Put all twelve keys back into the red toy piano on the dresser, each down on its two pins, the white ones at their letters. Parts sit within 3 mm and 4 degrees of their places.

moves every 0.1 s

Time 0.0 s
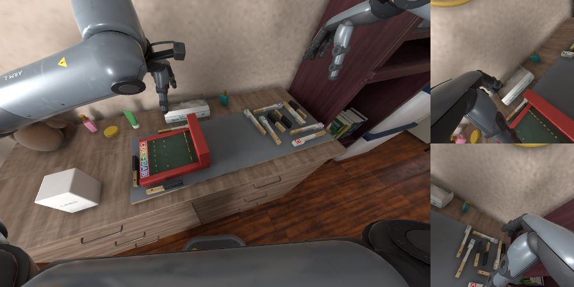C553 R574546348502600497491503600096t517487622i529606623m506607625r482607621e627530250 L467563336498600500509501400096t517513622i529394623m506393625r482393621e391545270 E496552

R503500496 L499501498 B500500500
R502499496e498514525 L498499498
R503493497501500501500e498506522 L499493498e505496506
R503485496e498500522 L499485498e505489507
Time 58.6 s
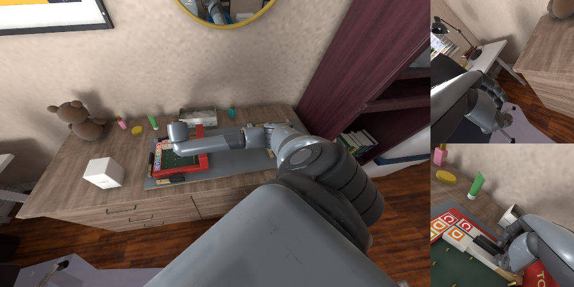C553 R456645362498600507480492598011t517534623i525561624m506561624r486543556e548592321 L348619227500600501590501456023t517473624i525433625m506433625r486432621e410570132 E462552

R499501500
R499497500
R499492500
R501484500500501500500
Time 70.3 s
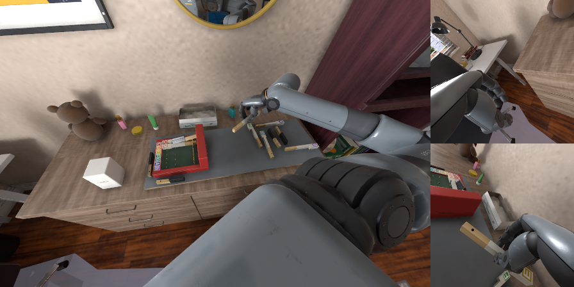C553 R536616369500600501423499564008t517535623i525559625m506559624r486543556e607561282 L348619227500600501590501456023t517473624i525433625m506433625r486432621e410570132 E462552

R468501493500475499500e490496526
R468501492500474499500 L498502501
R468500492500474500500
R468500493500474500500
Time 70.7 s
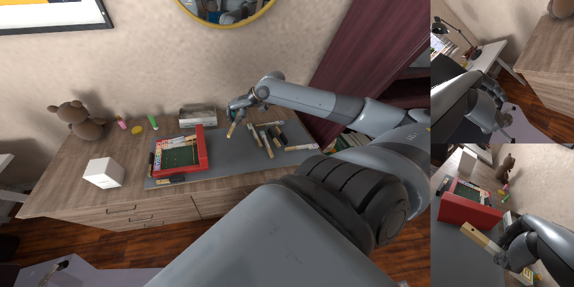C553 R522616366499600501405499530008t517535623i525559625m506559624r486543556e602557293 L348619227500600501590501456023t517473624i525433625m506433625r486432621e410570132 E462552

R468500493500475499500
R469500492500475499500
R469500493500474500500
R468500494500474501500
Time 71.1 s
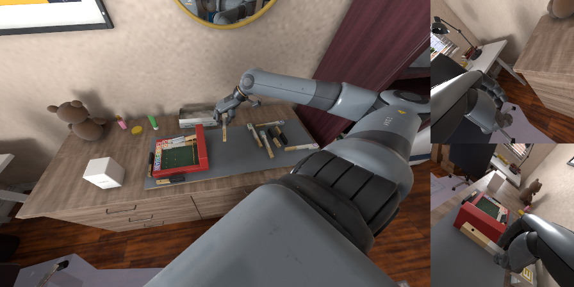C553 R509616363500600501400500491008t517535623i525559625m506559624r486543556e594555306 L348619227500600501590501456023t517473624i525433625m506433625r486432621e410570132 E462552

R467500493500475500500
R466500493500474500500
R465499493500474500500 L498502499
R464499493500474500500
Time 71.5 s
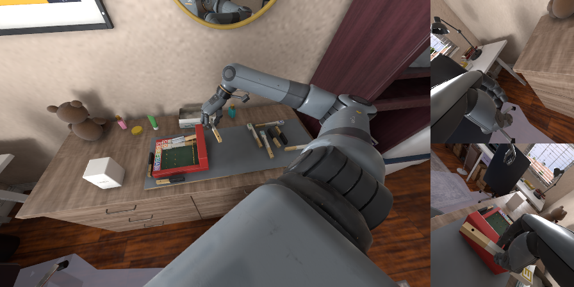C553 R495616359499600500412499453008t517535623i525559625m506559624r486543556e581566317 L347619227500600501590501456023t517473624i525433625m506433625r486432621e410570132 E462552

R465500493500474500500
R467500493500474500500
R468500494501475500500e466506516
R468501494501475500500e465501515
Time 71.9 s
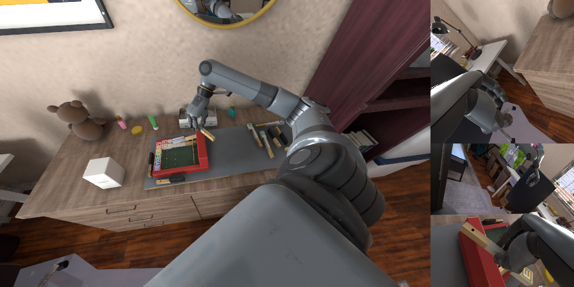C553 R481616356499600500437499422008t517535623i525559625m506559624r486543556e562573326 L348619227500600501590501456023t517473624i525433625m506433625r486432621e410570132 E462552

R468501493500475500500e463502513 L499502500
R468501493500475500500e462502511
R468501493500475500500
R467501493500474500500e463493507
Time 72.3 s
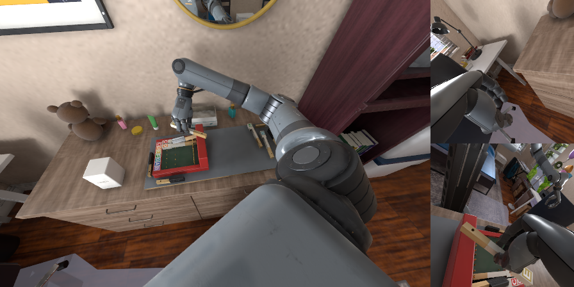C553 R468616353499600499472499404008t517535623i525559625m506559624r486543556e542574331 L348619227500600501590501456023t517473624i525433625m506433625r486432621e410570132 E462552

R468503493500474500500e465485507
R470507493501475500500e469482505 L498502499
R475516494501479500500e476485502
R482525496500483500500e481491500
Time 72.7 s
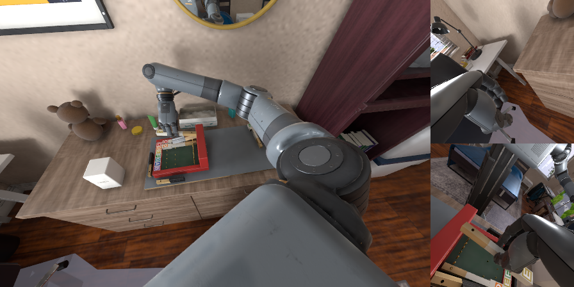C553 R455620350499600499509499400008t517535623i525559625m506559624r486543556e523568333 L348619227500600501590501456023t517473624i525433625m506433625r486432621e410570132 E462552

R491532499500490500500e492501499 L499502501
R496535501501496500500
R498536501
R498533500 L498502499
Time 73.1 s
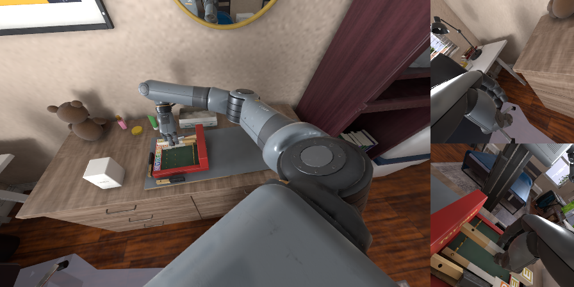C553 R453634350500600499519499402008t517535623i525559625m506559624r486543556e516570330 L348619227500600501590501456023t517473624i525433625m506433625r486432621e410570132 E462552

R499525499
R498516499 L498502499
R498508499
R499503499 L499502500
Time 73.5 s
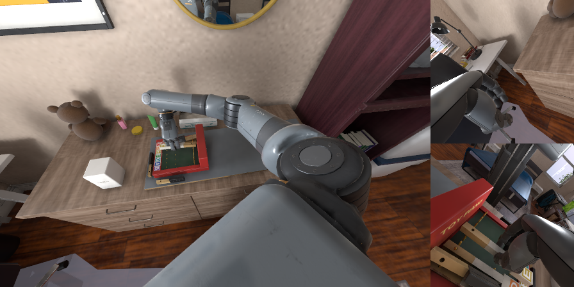C553 R453641350500600499519499402008t517535623i525559625m506559624r486543556e514574329 L348619227500600501590501456023t517473624i525433625m506433625r486432621e410570132 E462552

hold
hold
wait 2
R500501501
hold
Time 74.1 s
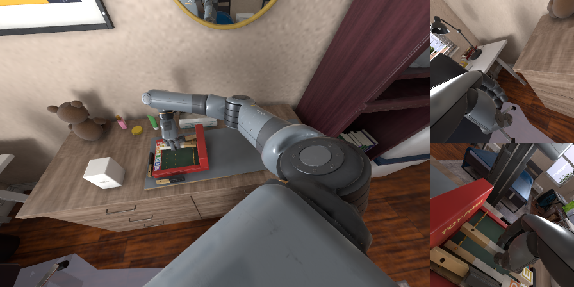C553 R453641350499600499519499402008t517535623i525559625m506559624r486543556e514574329 L348619227500600501590501456023t517473624i525433625m506433625r486432621e410570132 E462552

L499502501
hold
L498502500
hold
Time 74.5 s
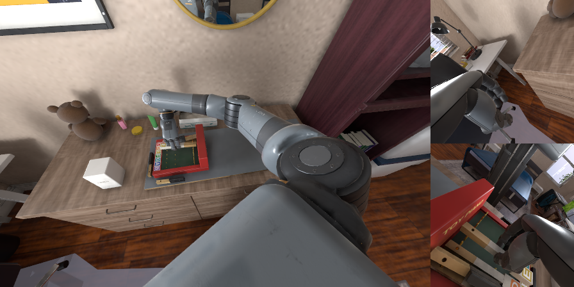C553 R453641350499600499518499402008t517535623i525559625m506559624r486543556e514574329 L348619227500600501590501456023t517473624i525433625m506433625r486432621e410570132 E462552

R498502500499499499500
R499503500498497498500
R499503500498496498500
R498503500499496498500
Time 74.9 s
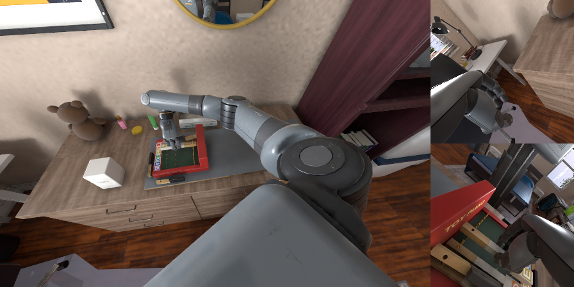C553 R453642350502600497523496403008t517535623i525559625m506559624r486543556e511574328 L348619227500600501590501456023t517473624i525433625m506433625r486432621e410570132 E462552

R498505499499497498500
R499506499
R499507500
R499507500
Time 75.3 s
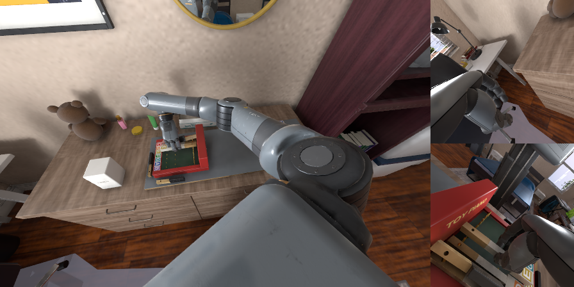C553 R453644350503600496524495403008t517535623i525559625m506559624r486543556e508574326 L348619227500600501590501456023t517473624i525433625m506433625r486432621e410570132 E462552

R499507499
R499506500
R499505500
R498504500500501500500 L498502499
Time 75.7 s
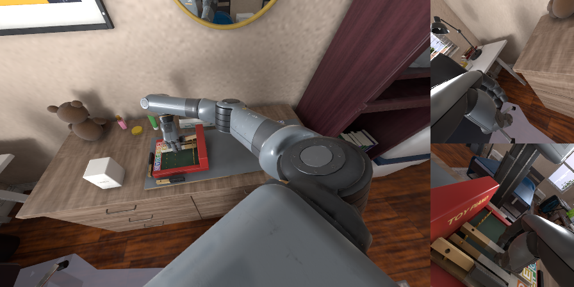C553 R453646350503600496525495403008t517535623i525559625m506559624r486543556e507575326 L348619227500600501590501456023t517473624i525433625m506433625r486432621e410570132 E462552

R498504500
hold
hold
hold
hold
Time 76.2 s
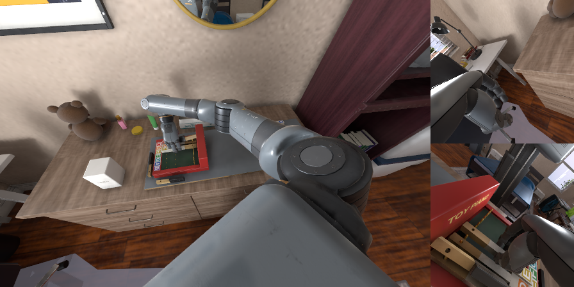C553 R453647350503600496524495403008t517535623i525559625m506559624r486543556e507575325 L347619227500600501590501456023t517473624i525433625m506433625r486432621e410570132 E462552

Rt501511497i500494498m500495498
Rt499500500i500499500m500499500
Rt500499500i500501500m500501500
Rt500499500i500502500m500502500
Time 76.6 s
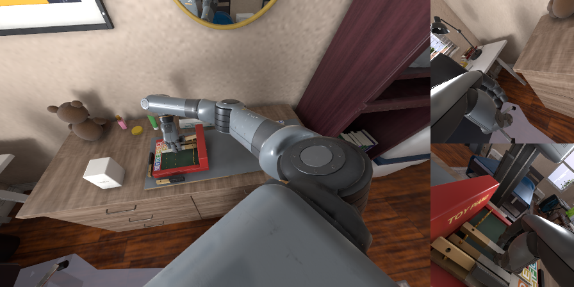C553 R453647350503600496524495403011t517533624i525561625m506560625r486543556e507575325 L347619227500600501590501456023t517473624i525433625m506433625r486432621e410570132 E462552

Rt500498500i500502500m500502500
Rt500497500i500503500m500502500
Rt500496500m500502500
R500501500 L499502501
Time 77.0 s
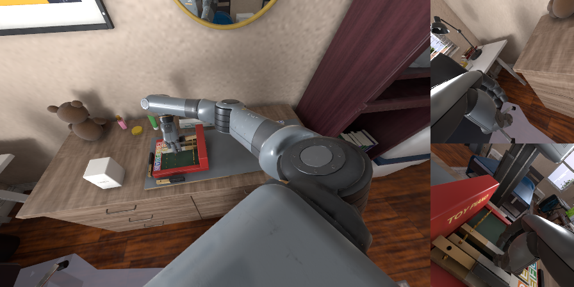C553 R453647350503600496524495403015t518532623i525564625m506563625r486543556e507575325 L348619227500600501590501456023t517473624i525433625m506433625r486432621e410570132 E462552

Rt500496500
hold
Rt500496500m500500499
hold
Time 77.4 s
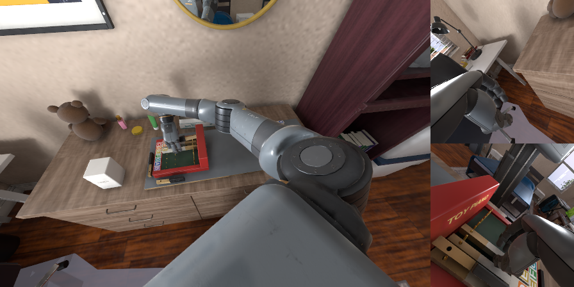C553 R453647350503600496524495403016t517531622i525564625m506563624r486543556e507575326 L348619227500600501590501456023t517473624i525433625m506433625r486432621e410570132 E462552

Rt500496501
hold
R499499500t500495501
R499495500
R500487501500501500500
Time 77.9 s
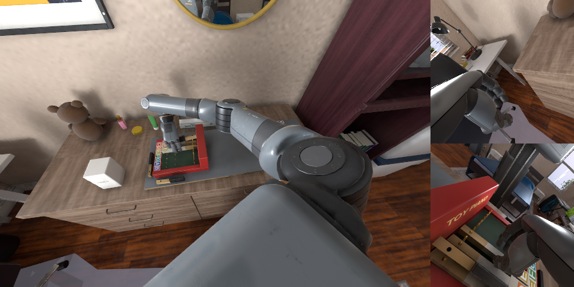C553 R453645350503600496523495403018t517529623i525564625m506563624r486543556e508575326 L348619227500600501590501456023t517473624i525433625m506433625r486432621e410570132 E462552

R503479501500502500500
R510472501500506500500t500501500m500501500r500499503e537487516
R518468502500510500500i500501500r500499505e549487516
R528468504500514500500m500501501r500499505e558490513
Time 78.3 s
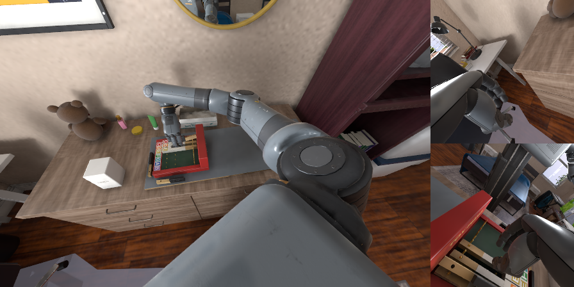C553 R458633351502600496515496401020t517528623i525564625m506564624r487542559e519570331 L348619227500600501590501456023t517473624i525433625m506433625r486432621e410570132 E462552

R536472506500517500500m500501501r500499505e564488509 L499501499
R541478508500519500500r500499505
R544486508500519500500t499500500r500499504 L498502499
R545494508500519500500r500499503 L498502500
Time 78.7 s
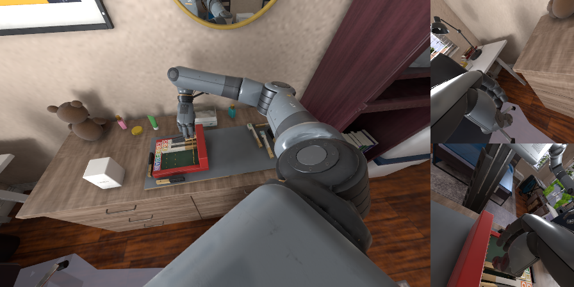C553 R475623355501600497488497401020t517528623i525565625m506565625r487541565e543565333 L348619227500600501590501456023t517473624i525433625m506433625r486432621e410570132 E462552

R545499509500519500500
R544501509500518500500
R544501508500518500500
R545501508500519500500e542480482
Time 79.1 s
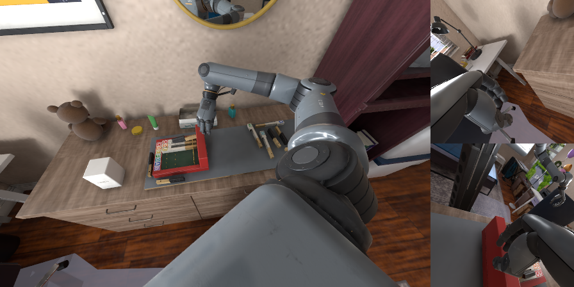C553 R495623359500600497460497408021t517528623i525565625m506565625r487540566e565559328 L348619227500600501590501456023t517473624i525433625m506433625r486432621e410570132 E462552

R544500509500519500500e537477481
R544500509500519499500e531478481
R544501509501518499500e527480480
R545504509501518499500e522480481
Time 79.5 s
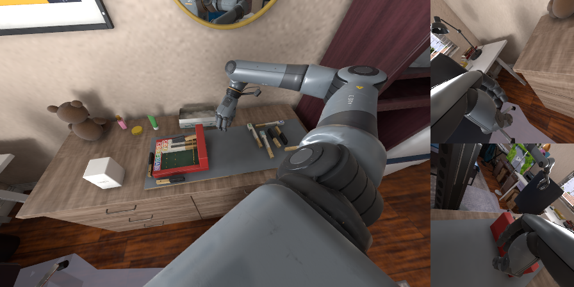C553 R515623364499600498436498424021t517528623i525565625m506565625r487540566e580548320 L348619227500600501590501456023t517473624i525433625m506433625r486432621e410570132 E462552

R544509509500519500500
R544516509500519500500
R544523509501519499500
R544528509501519499500
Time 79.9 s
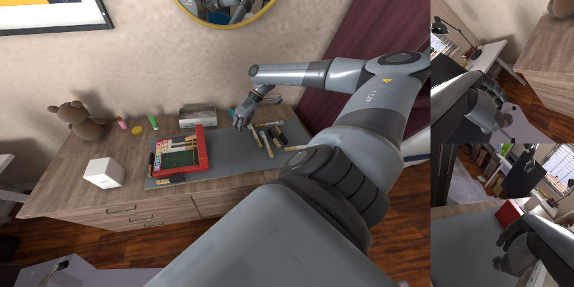C553 R535630368499600499416499445021t517528623i525565625m506565625r487540566e586539313 L348619227500600501590501456023t517473624i525433625m506433625r486432621e410570132 E462552

R543530509501518499500
R539529508501518499500
R533527507501517499500
R524522505501513500500
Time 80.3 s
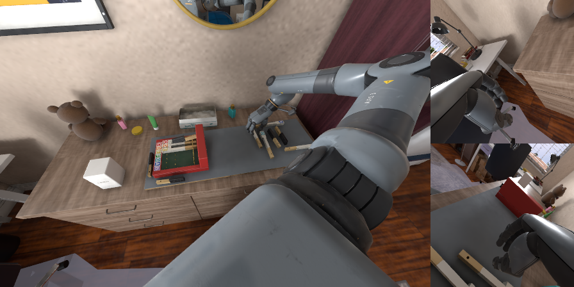C553 R553643372500600500405500470021t517528623i525565625m506565625r487540566e588540311 L348619227500600501590501456023t517473624i525433625m506433625r486432621e410570132 E462552

R514514502501508500500
R506507501501505499500
R501502500
R498499500500500500500
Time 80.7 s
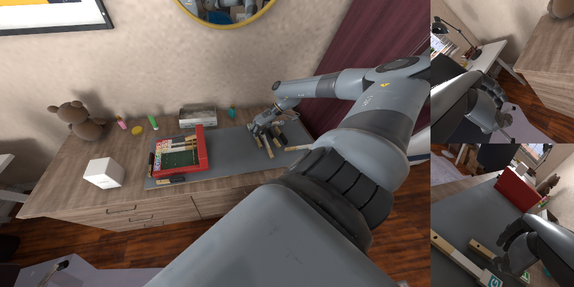C553 R558647373500600500402500479021t517528623i525565625m506565625r487540566e589541310 L348619227500600501590501456023t517473624i525433625m506433625r486432621e410570132 E462552

hold
hold
R497502500
R496504501
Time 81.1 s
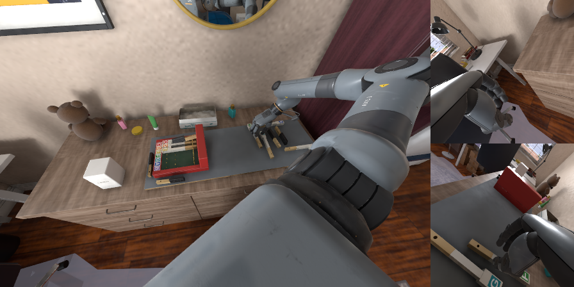C553 R558647373500600500402500478021t517528623i525565625m506565625r487540566e589542311 L348619227500600501590501456023t517473624i525433625m506433625r486432621e410570132 E462552

R496508502
R496512502501499500500
R497514501
R498513500t500502501i500498500m500498500
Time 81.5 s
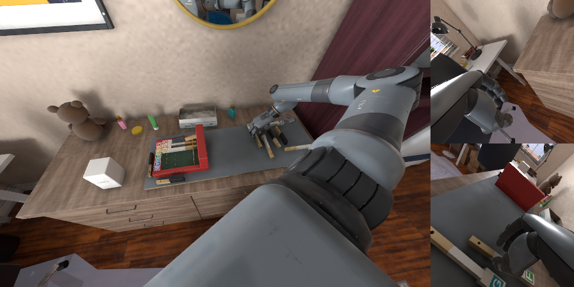C553 R557652374500600500403500478021t517528623i525565625m506565625r487540566e588547312 L348619227500600501590501456023t517473624i525433625m506433625r486432621e410570132 E462552

R499510499t501503499i500497499m500498499
R498506499t501511497i499494498m500494497r500500498
Rt500501500i500499500m500499500r500500501
Ri500501501m500501501r500500501
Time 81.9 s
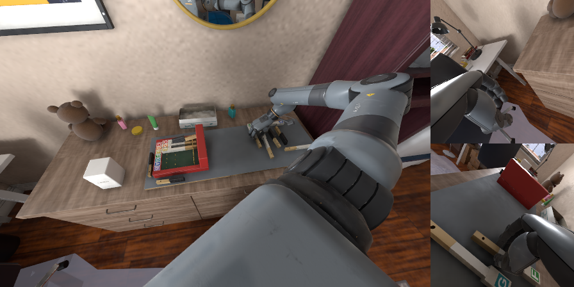C553 R557656374500600500403500478011t517534622i525561624m506561623r487540566e588550312 L348619227500600501590501456023t517473624i525433625m506433625r486432621e410570132 E462552

Rt500501500i500499500m500499500r500500501
Rt501513496i499493498m500493498r500500497
Rt502522492i499489496m500489495
Rt500499500i500501500m500501500r500500501
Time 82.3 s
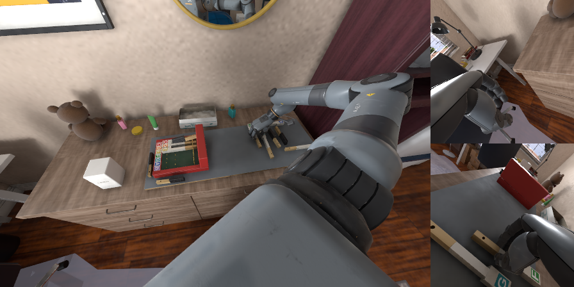C553 R557656374500600500403500478008t517536622i525560624m506559623r487540564e588549312 L348619227500600501590501456023t517473624i525433625m506433625r486432621e410570132 E462552

Rt501506499i500497499m500497499r500500501
Rt502514495i499492497m500493497r500501498
Rt502519493i499490497m500491496r500500497
Rr500500497
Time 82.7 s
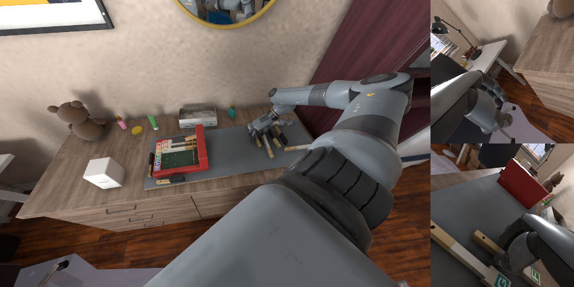C553 R557656374500600500403500478007t517536622i525560624m506560623r487540563e588549312 L348619227500600501590501456023t517473624i525433625m506433625r486432621e410570132 E462552

Rt502518493i499490497m500491496r500500497
Ri499489496
Rr500500497
hold
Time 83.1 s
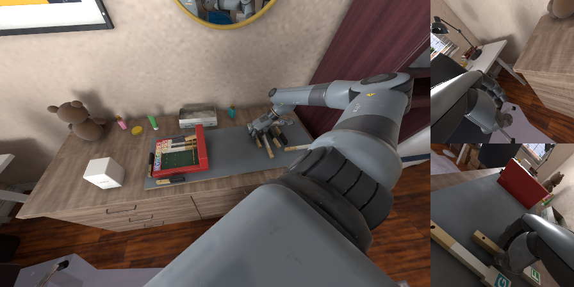C553 R557656374500600500403500478007t517536622i525560624m506559623r487541560e588549312 L348619227500600501590501456023t517473624i525433625m506433625r486432621e410570132 E462552

Rt502519493r500501497
hold
R498494499
R498488499r500501499
